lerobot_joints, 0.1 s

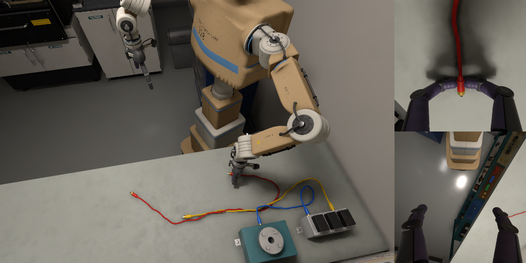R joints 121 -13 -108 60 -85 38 70, 409 -28 330, 0 0 -100, 0 100 0, 126, tips 0 -74 146, 0 74 147. L joints 75 73 -122 110 -43 -18 -9, 239 438 -2, 4 -3 -100, 62 78 0, 8, tips 0 13 129, 0 -11 129. Torso joints 652. Base. Camera 561 694 941, -27 -49 -83, -86 52 -3
{"right_j1.pos": 120.9, "right_j2.pos": -12.9, "right_j3.pos": -108.1, "right_j4.pos": 59.8, "right_j5.pos": -84.6, "right_j6.pos": 38.2, "right_j7.pos": 69.7, "right_grip.pos": 100, "right_thumb_x.pos": 0.0, "right_thumb_y.pos": -74.4, "right_thumb_z.pos": 146.1, "right_index_x.pos": 0.0, "right_index_y.pos": 73.6, "right_index_z.pos": 146.7, "left_j1.pos": 74.6, "left_j2.pos": 72.7, "left_j3.pos": -122.3, "left_j4.pos": 109.7, "left_j5.pos": -42.8, "left_j6.pos": -18.4, "left_j7.pos": -8.7, "left_grip.pos": 6, "left_thumb_x.pos": 0.0, "left_thumb_y.pos": 13.3, "left_thumb_z.pos": 128.6, "left_index_x.pos": 0.0, "left_index_y.pos": -11.3, "left_index_z.pos": 128.7, "t1.pos": 651.7, "forward.pos": 0.0, "left.pos": 0.0, "turn_left.pos": 0.0}

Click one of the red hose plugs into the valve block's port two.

{"right_j1.pos": 120.9, "right_j2.pos": -12.8, "right_j3.pos": -108.0, "right_j4.pos": 60.0, "right_j5.pos": -84.6, "right_j6.pos": 38.1, "right_j7.pos": 69.7, "right_grip.pos": 100, "right_thumb_x.pos": 0.0, "right_thumb_y.pos": -74.4, "right_thumb_z.pos": 146.1, "right_index_x.pos": 0.0, "right_index_y.pos": 73.6, "right_index_z.pos": 146.8, "left_j1.pos": 75.4, "left_j2.pos": 73.4, "left_j3.pos": -121.9, "left_j4.pos": 110.7, "left_j5.pos": -44.0, "left_j6.pos": -18.6, "left_j7.pos": -8.3, "left_grip.pos": 0, "left_thumb_x.pos": 0.0, "left_thumb_y.pos": -0.7, "left_thumb_z.pos": 120.5, "left_index_x.pos": 0.0, "left_index_y.pos": 8.0, "left_index_z.pos": 116.6, "t1.pos": 651.8, "forward.pos": 0.0, "left.pos": 0.0, "turn_left.pos": 0.0}
